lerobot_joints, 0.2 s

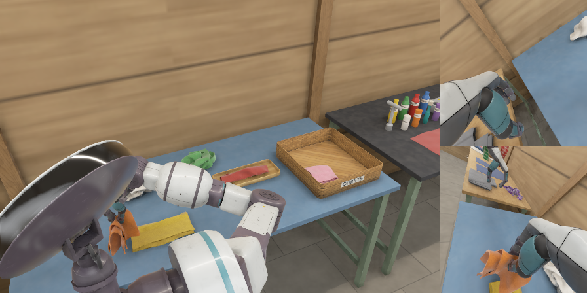R joints 80 40 -58 110 64 -69 8, 689 -37 984, 0 0 -100, 61 79 0, 4, tips 18 37 154, 29 60 154, 9 63 155. L joints 76 73 -58 108 57 -59 39, 718 432 971, 1 0 -100, -100 0 -1, 59, tips 21 -18 153, 30 -98 155, 6 -98 155. Torso joints 482. Base. Camera -343 -73 1898, 78 -30 -55, -38 -92 -4
{"right_j1.pos": 80.1, "right_j2.pos": 40.2, "right_j3.pos": -58.5, "right_j4.pos": 110.3, "right_j5.pos": 64.3, "right_j6.pos": -69.5, "right_j7.pos": 8.3, "right_grip.pos": 3, "right_thumb_x.pos": 17.7, "right_thumb_y.pos": 37.2, "right_thumb_z.pos": 153.9, "right_index_x.pos": 29.2, "right_index_y.pos": 59.9, "right_index_z.pos": 154.0, "right_middle_x.pos": 8.6, "right_middle_y.pos": 62.7, "right_middle_z.pos": 155.4, "left_j1.pos": 76.3, "left_j2.pos": 72.7, "left_j3.pos": -58.4, "left_j4.pos": 107.8, "left_j5.pos": 57.0, "left_j6.pos": -58.9, "left_j7.pos": 38.8, "left_grip.pos": 50, "left_thumb_x.pos": 21.3, "left_thumb_y.pos": -18.3, "left_thumb_z.pos": 153.3, "left_index_x.pos": 29.8, "left_index_y.pos": -97.9, "left_index_z.pos": 154.6, "left_middle_x.pos": 5.9, "left_middle_y.pos": -98.2, "left_middle_z.pos": 154.8, "t1.pos": 482.1, "forward.pos": 0.0, "left.pos": 0.0, "turn_left.pos": 0.0}

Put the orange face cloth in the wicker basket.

{"right_j1.pos": 78.4, "right_j2.pos": 44.8, "right_j3.pos": -56.7, "right_j4.pos": 114.4, "right_j5.pos": 62.2, "right_j6.pos": -70.5, "right_j7.pos": 14.3, "right_grip.pos": 0, "right_thumb_x.pos": 25.5, "right_thumb_y.pos": 77.7, "right_thumb_z.pos": 138.4, "right_index_x.pos": 28.2, "right_index_y.pos": 38.2, "right_index_z.pos": 143.8, "right_middle_x.pos": 6.9, "right_middle_y.pos": 49.7, "right_middle_z.pos": 148.5, "left_j1.pos": 76.3, "left_j2.pos": 72.7, "left_j3.pos": -58.4, "left_j4.pos": 107.8, "left_j5.pos": 57.0, "left_j6.pos": -59.0, "left_j7.pos": 38.8, "left_grip.pos": 50, "left_thumb_x.pos": 21.4, "left_thumb_y.pos": -18.0, "left_thumb_z.pos": 153.3, "left_index_x.pos": 29.8, "left_index_y.pos": -98.1, "left_index_z.pos": 154.6, "left_middle_x.pos": 5.9, "left_middle_y.pos": -97.9, "left_middle_z.pos": 154.8, "t1.pos": 482.1, "forward.pos": 0.0, "left.pos": -0.1, "turn_left.pos": 0.0}
